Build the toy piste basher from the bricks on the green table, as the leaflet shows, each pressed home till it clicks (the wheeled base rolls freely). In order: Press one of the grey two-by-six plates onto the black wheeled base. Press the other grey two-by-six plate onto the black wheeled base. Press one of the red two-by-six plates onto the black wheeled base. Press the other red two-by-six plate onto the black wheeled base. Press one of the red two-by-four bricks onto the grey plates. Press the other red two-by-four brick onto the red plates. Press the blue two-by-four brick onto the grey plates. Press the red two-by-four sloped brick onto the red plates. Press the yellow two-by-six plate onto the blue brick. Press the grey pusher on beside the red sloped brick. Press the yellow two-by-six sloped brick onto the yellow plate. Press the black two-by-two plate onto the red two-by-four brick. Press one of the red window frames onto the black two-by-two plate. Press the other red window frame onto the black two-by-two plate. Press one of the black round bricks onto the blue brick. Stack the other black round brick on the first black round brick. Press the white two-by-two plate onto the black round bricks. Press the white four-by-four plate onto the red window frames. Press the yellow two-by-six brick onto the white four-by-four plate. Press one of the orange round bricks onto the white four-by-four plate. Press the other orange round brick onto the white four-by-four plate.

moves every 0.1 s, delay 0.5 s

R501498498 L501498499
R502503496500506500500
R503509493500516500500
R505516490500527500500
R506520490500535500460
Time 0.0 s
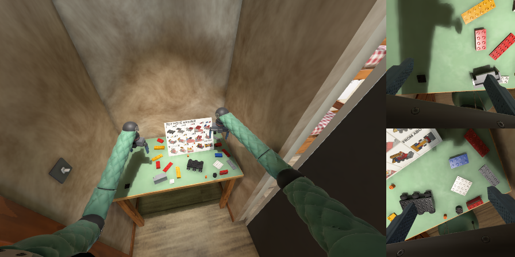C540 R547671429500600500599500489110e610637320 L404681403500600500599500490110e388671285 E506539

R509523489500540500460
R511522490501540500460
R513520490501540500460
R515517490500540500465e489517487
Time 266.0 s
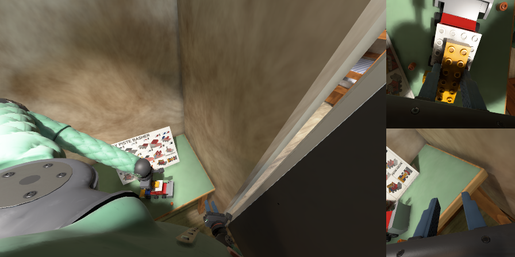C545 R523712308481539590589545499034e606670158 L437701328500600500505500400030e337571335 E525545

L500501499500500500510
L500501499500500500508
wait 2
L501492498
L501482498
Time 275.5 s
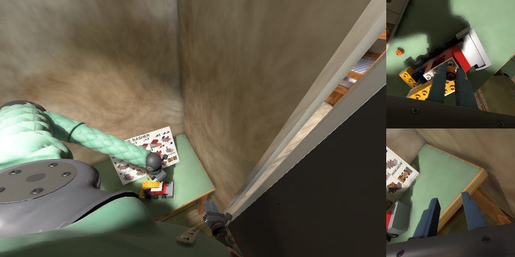C545 R523712308481539590589545499034e606670157 L450699334500600500574500433014e344579342 E525545

hold
L500501500
hold
L500502499
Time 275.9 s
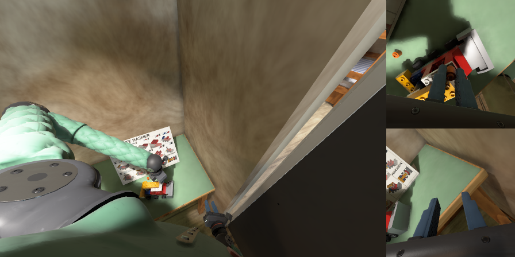C545 R523712308481539590589545499034e606670157 L450701334500600500574500433014e344580343 E525545

hold
hold
hold
L500499499
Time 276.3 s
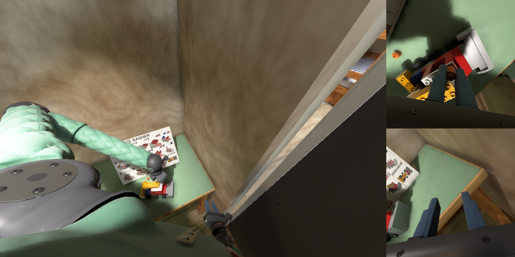C545 R523712308481539590589545499034e606670157 L450701334500600500574500433014e344580343 E525545

L500497499e502497503
hold
L502497498
hold
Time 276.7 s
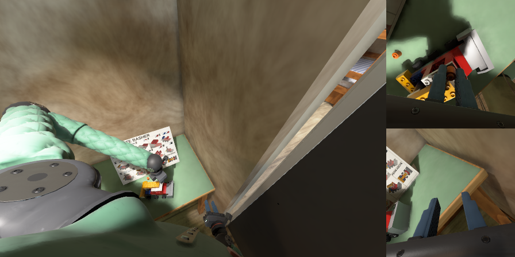C545 R523712308481539590589545499034e606670158 L450702334500600500574500433014e344580343 E525545

hold
L500500499
L500501499
L501501500
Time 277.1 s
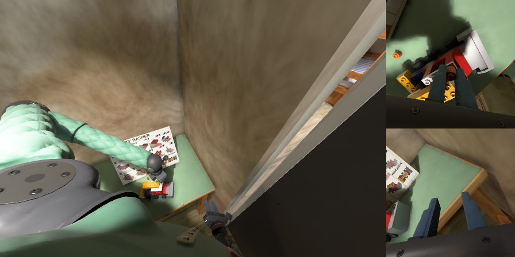C545 R523712308481539590589545499034e606670157 L450701334500600500574500433014e345579343 E525545

L501500500
L500501500
L499501500
hold
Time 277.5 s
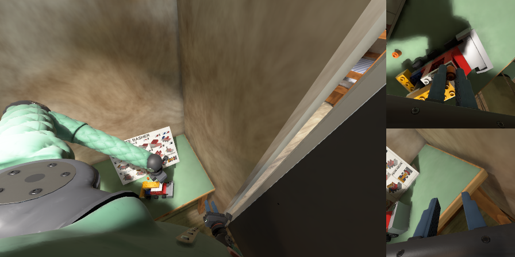C545 R523712308481539590589545499034e606670157 L450701334500600500574500433014e345579344 E525545

L500502499
hold
hold
hold
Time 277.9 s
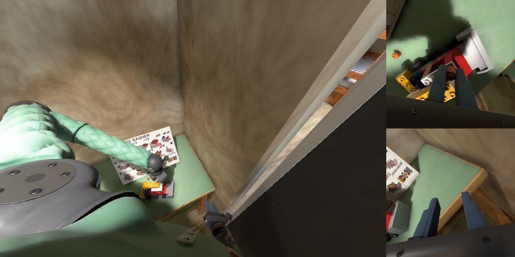C545 R523712308481539590589545499034e606670157 L451701334500600500574500433014e345579344 E525545

L500499499
L500497499
hold
L500497498
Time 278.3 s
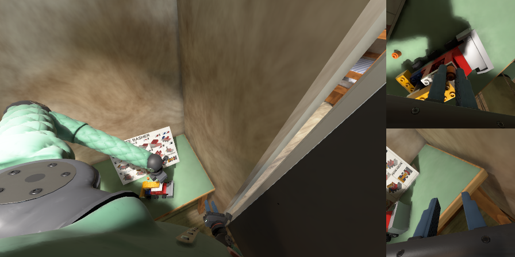C545 R523712308481539590589545499034e606670158 L450701334500600500574500433014e345579344 E525545

hold
hold
L501500498
L501502499
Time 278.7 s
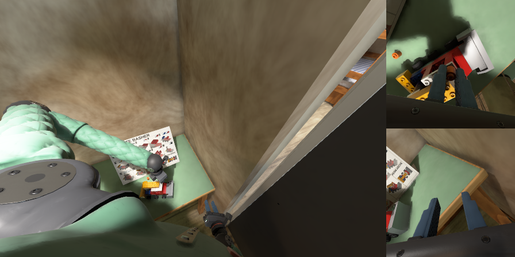C545 R523712308481539590589545499034e606670157 L450701334500600500574500433014e345579344 E525545

hold
L500500500
L500501501
L499501501
hold
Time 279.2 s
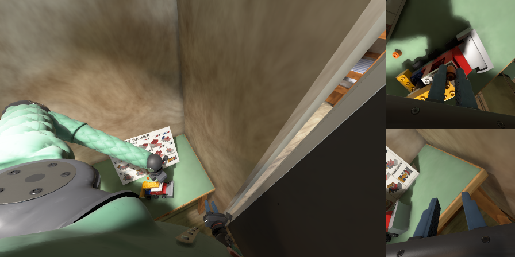C545 R523712308481539590589545499034e606670157 L450701334500600500574500433014e345579344 E525545

L500502499
hold
hold
hold
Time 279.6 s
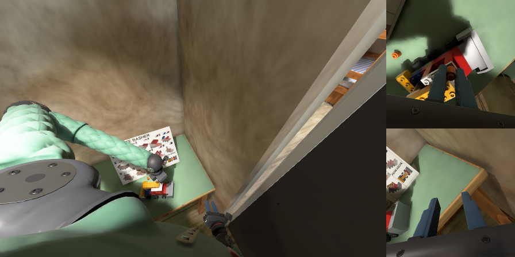C545 R523712308481539590589545499034e606670157 L451701334500600500574500433014e345579344 E525545

L500499499
L500497499
L500495499
L500494499
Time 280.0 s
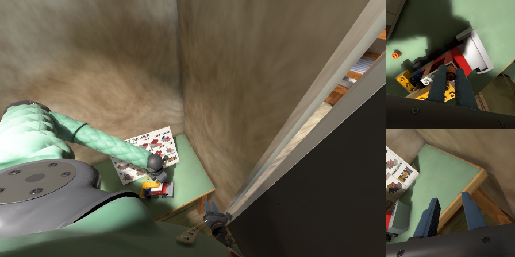C545 R523712308481539590589545499034e606670158 L450701335500600500574500433014e345579344 E525545

hold
hold
hold
hold
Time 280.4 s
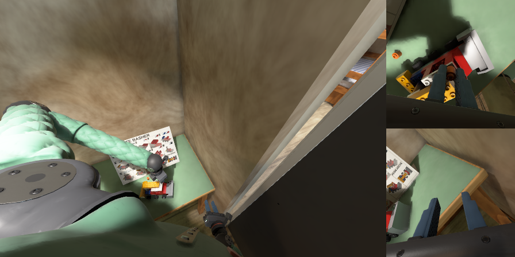C545 R523712308481539590589545499034e606670157 L450701334500600500574500433014e345579343 E525545

L501487498
L501478498
L501481498
hold
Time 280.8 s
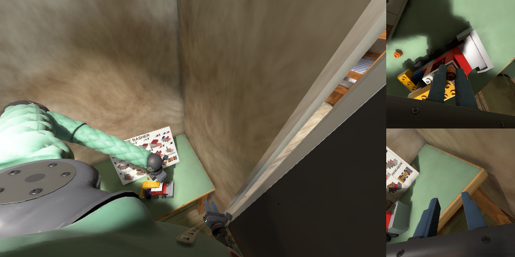C545 R523712308481539590589545499034e606670157 L450700334500600500574500433014e344579343 E525545

hold
hold
L500501498
L499504497501500499500
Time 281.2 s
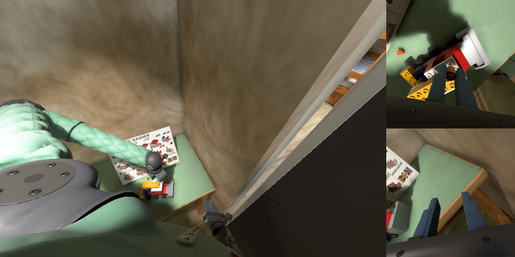C545 R523712308481539590589545499034e606670157 L450695334500600500574500433014e343577342 E525545

L499509497
L500512499
L501511500
L501508500
L501505499
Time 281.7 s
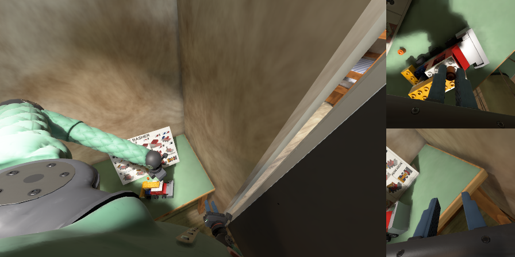C545 R523712308481539590589545499034e606670157 L450695334500600500574500433014e342576341 E525545

L501503499
L500502499
L500501499
hold
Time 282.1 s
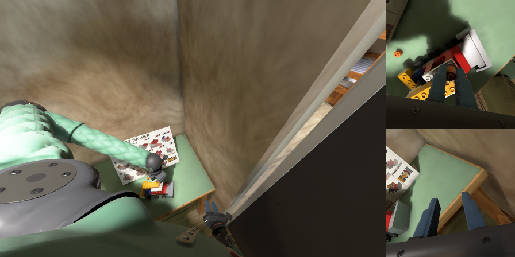C545 R523712308481539590589545499034e606670157 L450699334501600501574500433014e344578342 E525545

hold
L501499499
L501497499
hold
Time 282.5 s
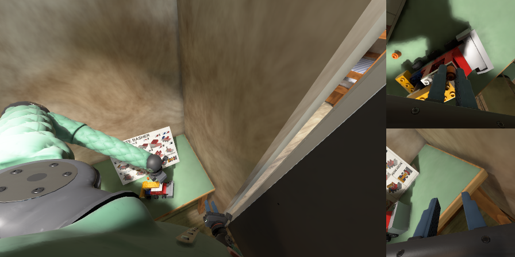C545 R523712308481539590589545499034e606670157 L450701334501600501574500433014e344579343 E525545

hold
hold
hold
L500500499
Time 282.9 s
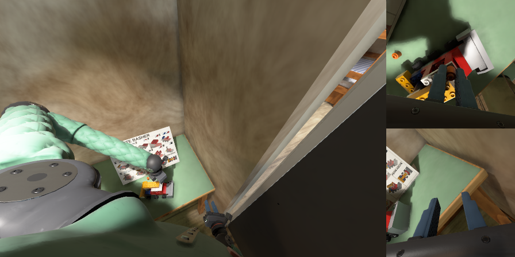C545 R523712308481539590589545499034e606670157 L450701334501600501574500433014e344579343 E525545

L501501499
L501501500
hold
L500501500
L499500500
L499500500
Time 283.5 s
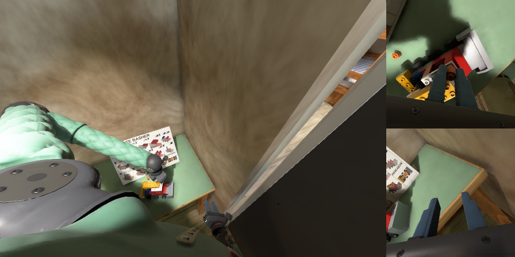C545 R523712308481539590589545499034e606670157 L450701334501600501574500433014e344579343 E525545

L500501499
hold
L501500499
hold
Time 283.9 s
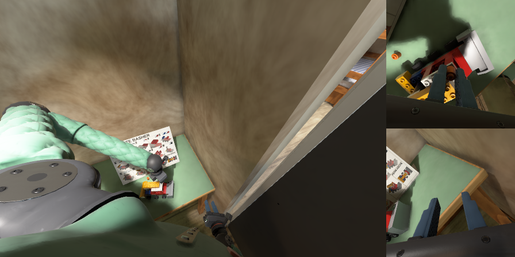C545 R523712308481539590589545499034e606670157 L451702335501600501574500433014e344580343 E525545

hold
hold
L500502499
L500504499
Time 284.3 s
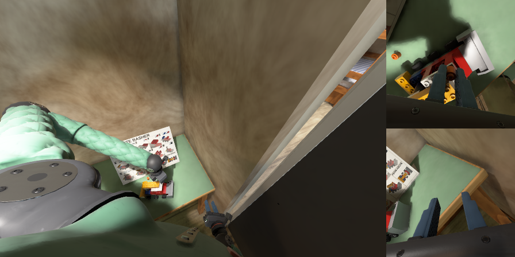C545 R523712308481539590589545499034e606670157 L450702335501600501574500433014e344580343 E525545

L500505499
L500505499
hold
hold
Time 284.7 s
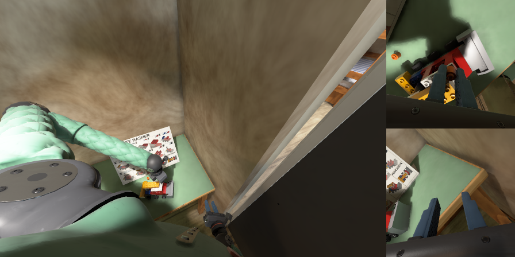C545 R523712308481539590589545499034e606670157 L450702335501600501574500433014e345580343 E525545

L499503499
L499500499
L500500499
hold
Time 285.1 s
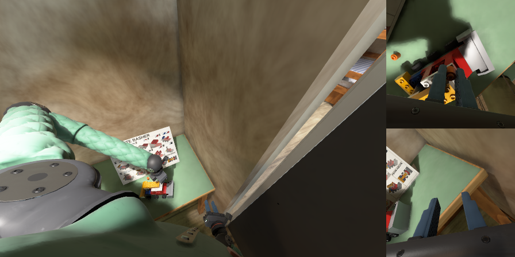C545 R523712308481539590589545499034e606670158 L451703335501600501574500433014e345580344 E525545

hold
hold
hold
hold
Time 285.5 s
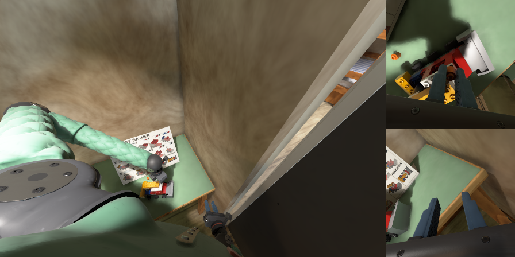C545 R523712308481539590589545499034e606670158 L450702335501600501574500433014e344580343 E525545

L500500499500500501510
hold
hold
hold
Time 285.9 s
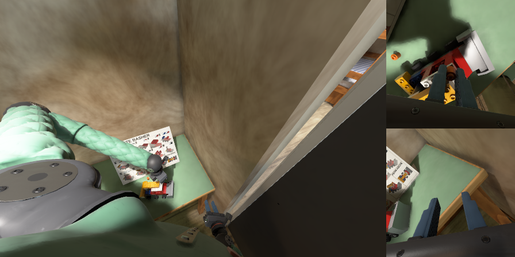C545 R523712308481539590589545499034e606670157 L451702335501600501574500433014e345580343 E525545

L501493498e500495502
L501482498
L498472500500498500500
L491466503499495500500
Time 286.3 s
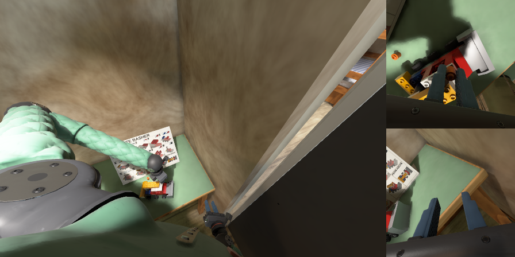C545 R523712308481539590589545499034e606670157 L450703335500600501574500433025e345580343 E525545

L481473508497486500500
L468494514494473500500
L457514519493464501507
L453529522492462502500
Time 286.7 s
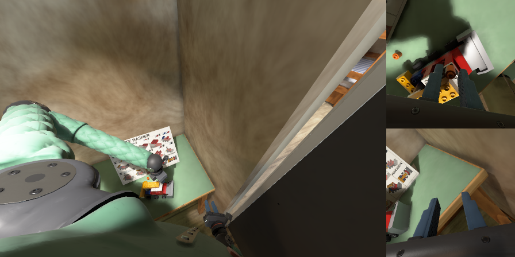C545 R523712308481539590589545499034e606670157 L451700334500600501574500433024e344578343 E525545

L457538520492465502500
L464544517493468503500
L473545511495475503500
L485540506497485502500e512513516
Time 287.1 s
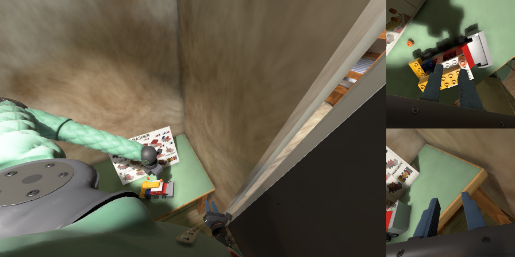C545 R523712308481539590589545499034e606670158 L440692340501600495590497456024e334568332 E525545

L492528502499492501500e511510514
L497512501500497501500e506505508
Le502503502
hold
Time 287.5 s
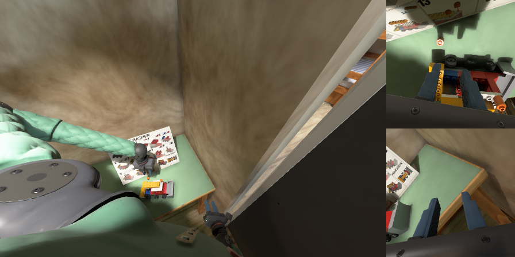C545 R524712308481539590589545499034e607670158 L425706347502599485600498500031e333568330 E525545

hold
L501511500
L501522501
L501521500
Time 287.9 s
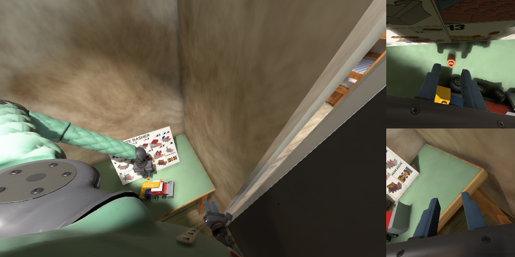C545 R524712308481539590589545499034e606670157 L420719349502598482599500515031e337572334 E525545

L500511499
L501505498
L500501499501500500469
L500499499
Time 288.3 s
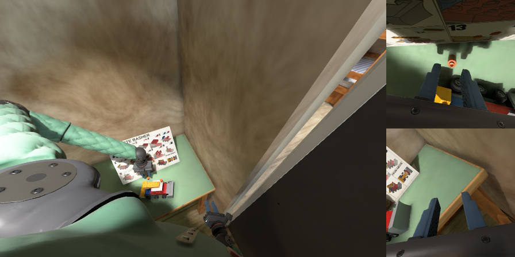C545 R524712308481539590589545499034e606670157 L420721349502598483599500515031e337573335 E525545

hold
hold
hold
hold
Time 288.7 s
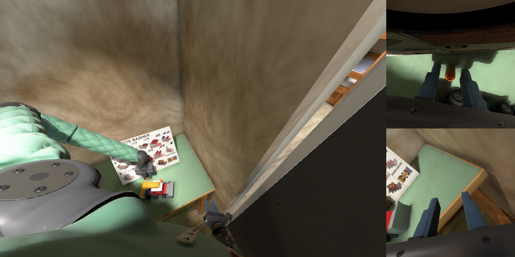C545 R524712308481539590589545499034e606670157 L420727349502598483599500515031e340577338 E525545

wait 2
L501496499
L503482497
L507466495500499500500
L516455490500494500500
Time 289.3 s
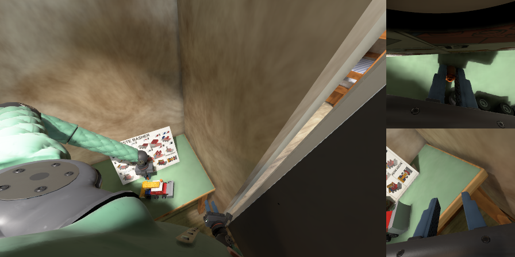C545 R524712308481539590589545499034e606670157 L420728349502599483599500515014e340577338 E525545

L525451485500487500500
L532450484500479500500
L534450484500473500500
L535456478500471500500
L536465469500472500500
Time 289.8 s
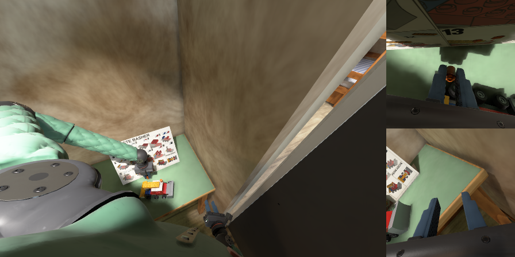C545 R524712308481539590589545499034e606670157 L422718348503599483599500516014e336572333 E525545

L535477461500476500500
L533488459499481499500e509510512
L526501465499488499500
L517510477500494500500
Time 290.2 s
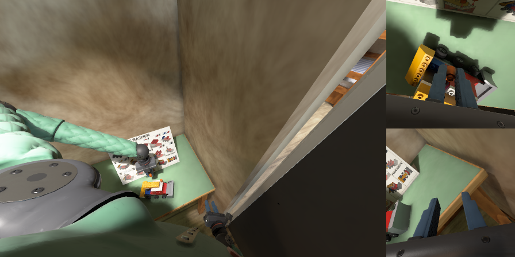C545 R524712308481539590589545499034e606670157 L435698342507599486589500546014e333567329 E525545

L509510486500497500500
hold
hold
hold
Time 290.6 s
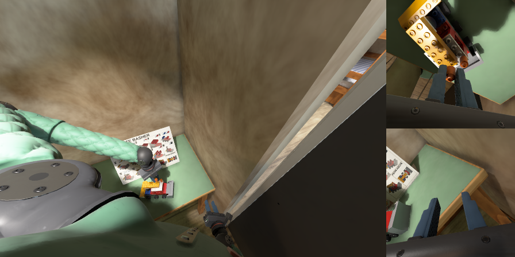C545 R524712308481539590589545499034e606670158 L447691329512599488571500570014e335570332 E525545

L499501499
L499504499499500499500
L499510499
L500513499
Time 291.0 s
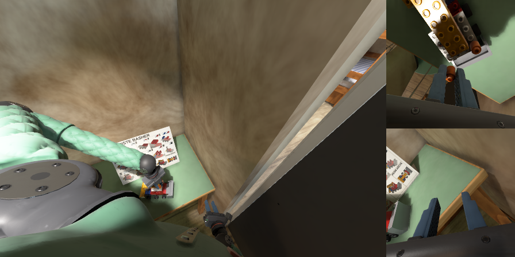C545 R523712308481539590589545499034e606670157 L452694322513599489567500574014e338575335 E525545

L500512498
L500508498
L500505498501500500500
L500503498
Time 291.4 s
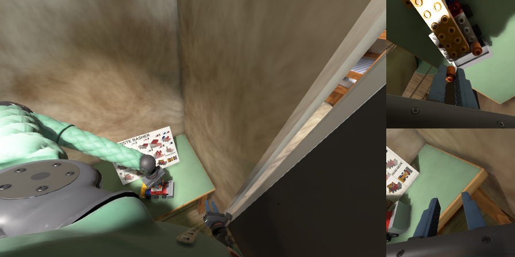C545 R523712308481539590589545499034e606670157 L451696323514598488567500574014e338575336 E525545

L501501499
L501500500
L500500501
L499501501
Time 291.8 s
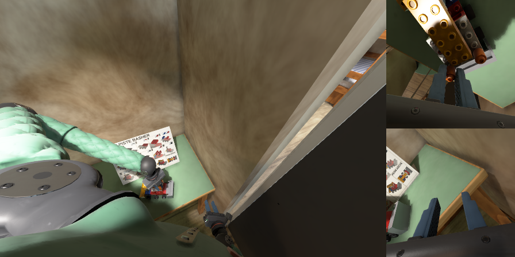C545 R523712308481539590589545499034e606670157 L451701322514598488567500574014e339577337 E525545

hold
L500500498
L501500498
hold
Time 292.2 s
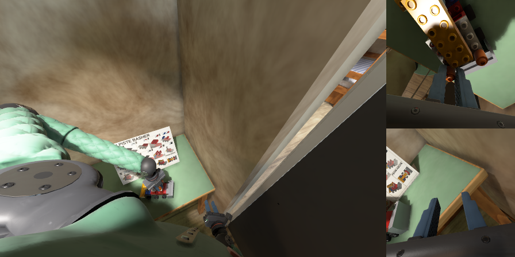C545 R523712308481539590589545499034e606670157 L451701322514598488567500574014e339578337 E525545

hold
hold
L500502499
L500505499
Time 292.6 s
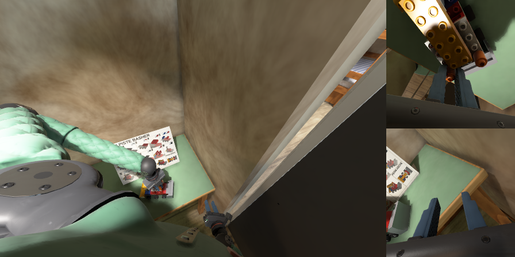C545 R523712308481539590589545499034e606670157 L451702323514598488567499574014e339578337 E525545

L500505499
L500505499
hold
hold
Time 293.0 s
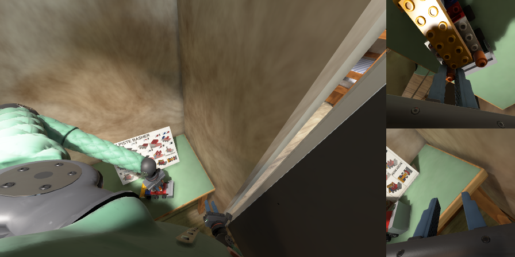C545 R523712308481539590589545499034e606670157 L451702323514598488567499574014e340578337 E525545

L499502499
L499500498
L500499498
hold
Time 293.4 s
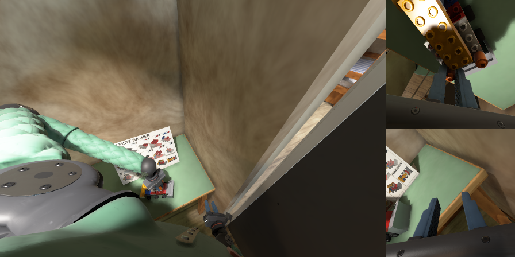C545 R523712308481539590589545499034e606670158 L451702323514598488567499574014e340578337 E525545

hold
hold
hold
hold
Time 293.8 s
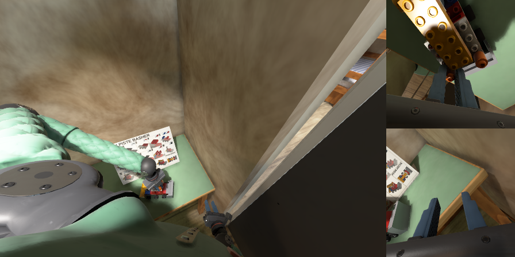C545 R523712308481539590589545499034e606670158 L451702323514598488567499574014e339578337 E525545

L500499499500500500510
hold
hold
hold
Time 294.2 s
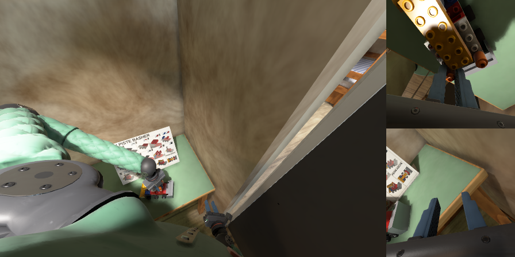C545 R523712308481539590589545499034e606670157 L451702323514598488567499574014e339578337 E525545

L501496499
L501486499
L500475499
L499467501
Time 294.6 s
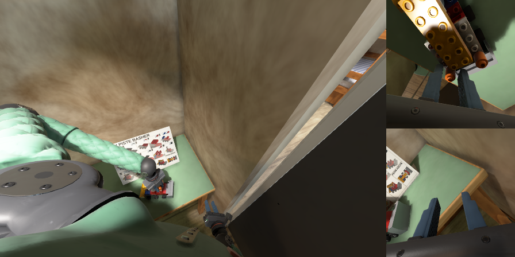C545 R523712308481539590589545499034e606670157 L451702323514598488567499574024e339578337 E525545

L497463506
L492461516
L488461526500500500536
L487466532
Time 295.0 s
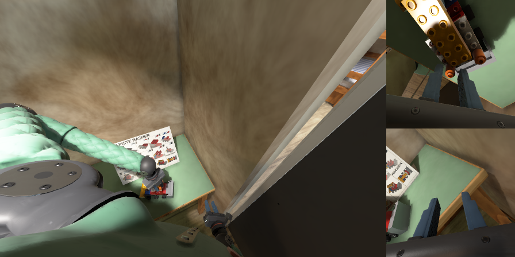C545 R523712308481539590589545499034e606670157 L451699322514598488567500574024e339577336 E525545

L491471534
L495475536
L498477536
L499480531
